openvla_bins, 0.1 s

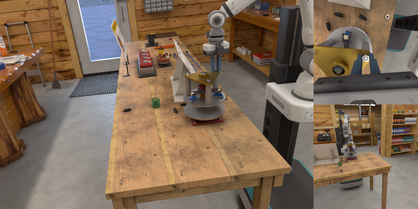R 279 -171 1183, 10 89 45, 96 -20 19, 16. Base. Camera 638, -9 -89 -45

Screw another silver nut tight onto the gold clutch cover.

128 128 128 132 165 147 1 128 128 128
